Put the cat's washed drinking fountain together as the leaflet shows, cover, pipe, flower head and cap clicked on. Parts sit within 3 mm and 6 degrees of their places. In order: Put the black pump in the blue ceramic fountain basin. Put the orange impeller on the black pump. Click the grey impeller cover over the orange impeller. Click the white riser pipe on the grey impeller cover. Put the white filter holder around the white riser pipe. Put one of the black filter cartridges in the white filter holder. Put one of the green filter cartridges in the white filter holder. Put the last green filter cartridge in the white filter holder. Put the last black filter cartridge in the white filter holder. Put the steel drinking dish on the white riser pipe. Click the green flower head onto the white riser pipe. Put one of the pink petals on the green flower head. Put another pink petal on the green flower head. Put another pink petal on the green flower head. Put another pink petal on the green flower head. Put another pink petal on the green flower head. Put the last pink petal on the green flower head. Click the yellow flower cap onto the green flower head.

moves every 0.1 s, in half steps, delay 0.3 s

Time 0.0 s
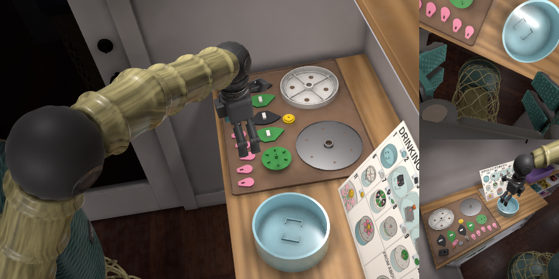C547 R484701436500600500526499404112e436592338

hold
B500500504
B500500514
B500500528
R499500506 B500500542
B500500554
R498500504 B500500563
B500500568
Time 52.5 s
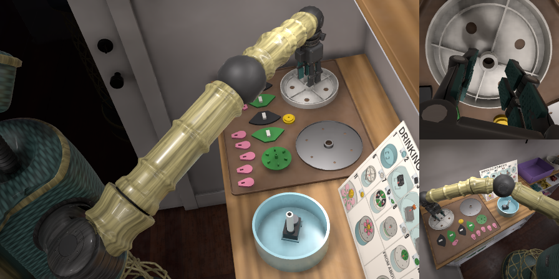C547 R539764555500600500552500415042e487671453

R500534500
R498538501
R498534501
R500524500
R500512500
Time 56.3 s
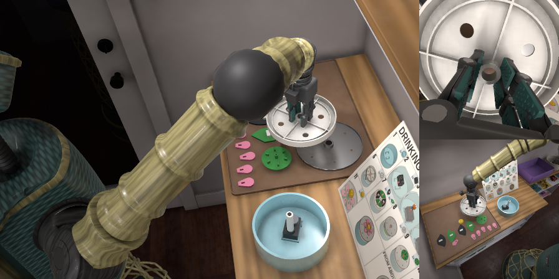C547 R524740483500600501579501439027e494618388

R478500394498482501500e494490403
R478500394497482499500e492494400
R478500394497482499500
R478500394498484501500
R477500393498486501500
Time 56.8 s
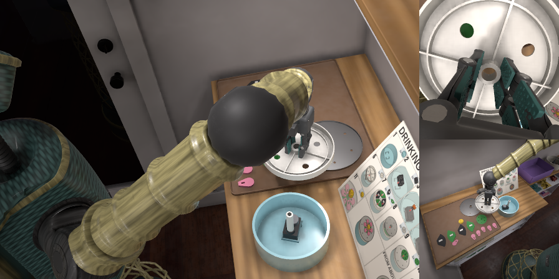C547 R518740454500600501589501454027e493613361

R478498394498486501500e478510390
R478498394497486499500e477516388
R480502401497488499500
R482504414498490501500
R486508439498494501500
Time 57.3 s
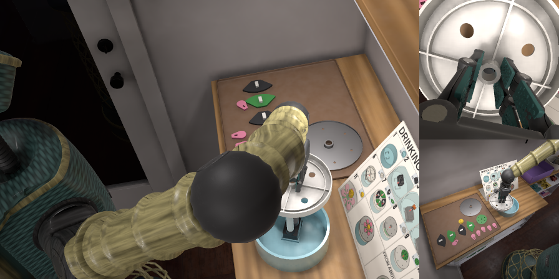C547 R512740425499600501594501467027e489614332

R493510464
R499508484
R499502496
hold
hold
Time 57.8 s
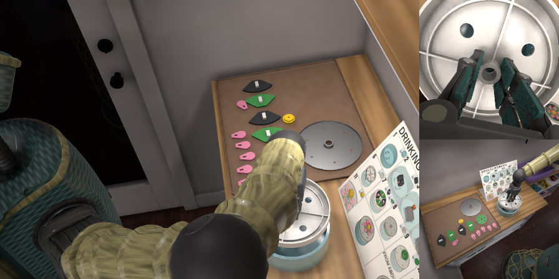C547 R508742408499600501596501473027e483617312

hold
R501502502
R501506502
R498506501e504506499
R498506501
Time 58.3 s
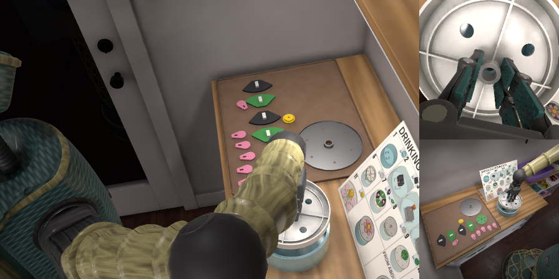C547 R508743408499600500596501473027e482617312

R498506501
R498506501
hold
hold
hold
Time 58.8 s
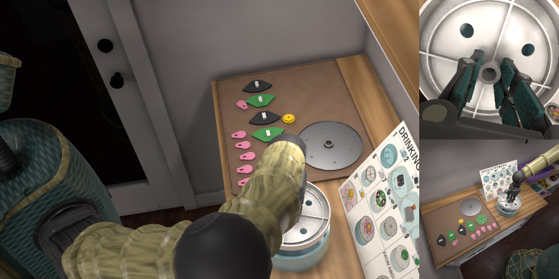C547 R509745408499600500596501473027e484618312

R500508500
R500520500
R500530500
R498534501e518510512
R498532501502500499500e517512511
R500528500e512508511
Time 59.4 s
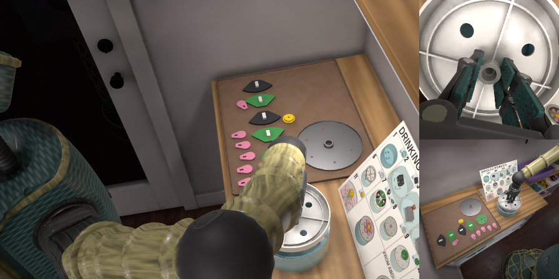C547 R509747408499600500596501473027e485618314

R498520501e509506511
R498512501e507504507
Re503502505
hold
hold
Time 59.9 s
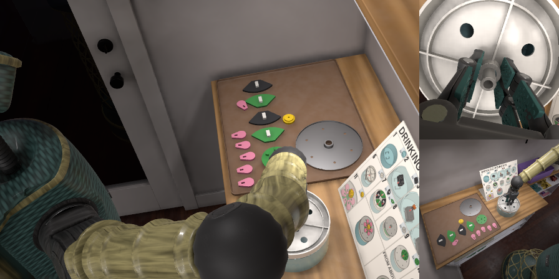C547 R509756408500600501596501473027e489621317

R498502501499500498512
hold
hold
R500498500
R500490500
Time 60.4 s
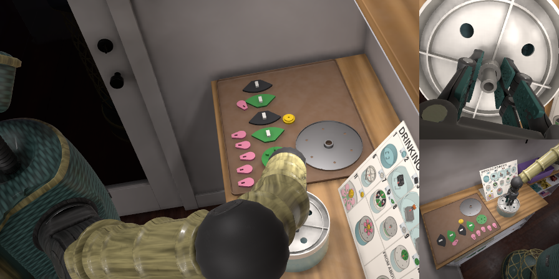C547 R509757408500600500596500473033e489621318

R498474501
R498450508e480492477
R497426521e475484480
R494424545500498500500
R490442579500494500500
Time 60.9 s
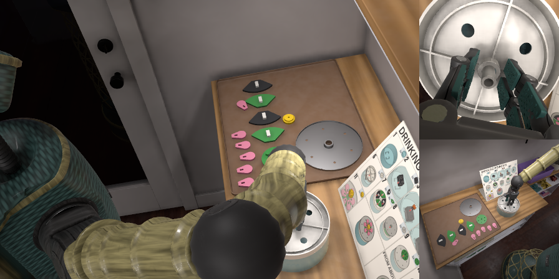C547 R509753408500600500596500473039e488619317

R489470603498492501497e521480587
R490490612498490501500
R490500612501490502495
R488500613503490501500
R487500614503488501500e523502604
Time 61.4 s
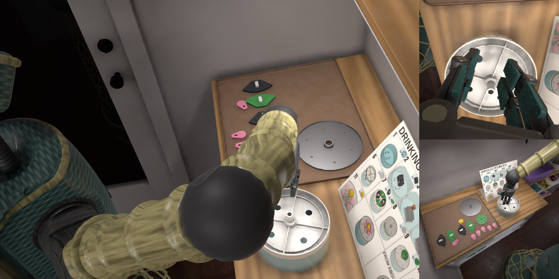C547 R507738426500600499597500477036e486613326

R488502616502486499500e522508603
R489502615502486499497e517510602
R489502615503488501500e512512602
R488502613503488501500e510516599
R487502614502486499500e507520598
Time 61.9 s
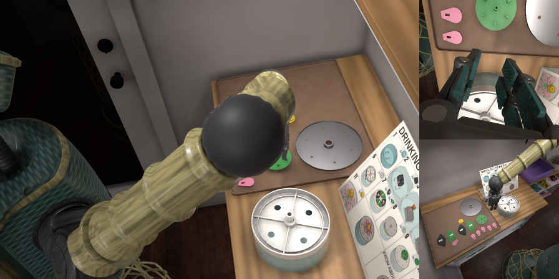C547 R504738457500600499599500488031e492612356

R488502613502488499497
R489502615501488502500
R489500615501488502500
R488502613502490499500e496530592
R489506610502490499497
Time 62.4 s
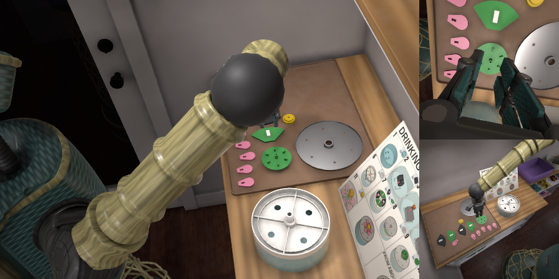C547 R501738488500600499600500500028e494616384

R490516605502492499500
R492534586502494499500
R494554564502496499500
R498572537e509546547
R501584516
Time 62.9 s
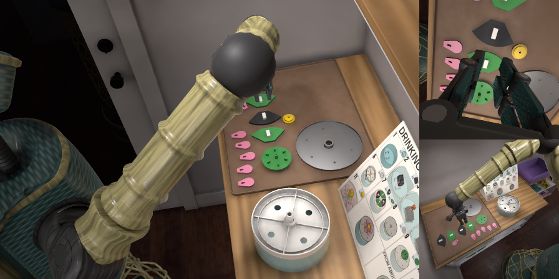C547 R498740517500600499600500509025e492624410

R502580503
R500560500
R499534498
hold
hold
